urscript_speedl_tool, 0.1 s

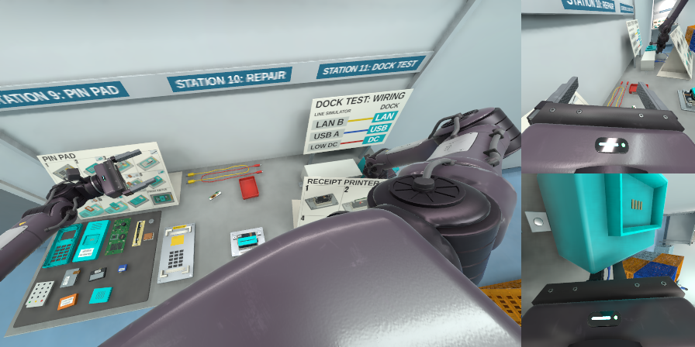R 588 708 444, 66 70 27, 70 -70 14, 14. L -397 477 353, 81 7 59, 55 29 -79, 110. Base. Camera 755, 0 83 56, 100 0 0

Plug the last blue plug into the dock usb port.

speedl(in_tool([-0.057, -0.001, -0.006, 0.00, 0.00, 0.00]), a=5) # right
rq_move(245) # right
speedl(in_tool([0.000, 0.000, 0.000, 0.00, 0.00, 0.00]), a=5) # left
rq_move(0) # left
set_base([0.000, 0.000, 0.01])
